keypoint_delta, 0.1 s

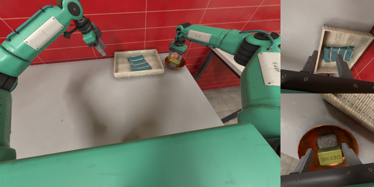R 268 471 665, 1 100 0, -75 1 66, 69. L -208 308 517, 27 94 19, -17 -15 97, 45. Base. Head -9 54. Camera 550, 0 82 58, 100 0 0

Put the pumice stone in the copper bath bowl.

R500493499531500474470500527 L500500500 B500500500 E500500
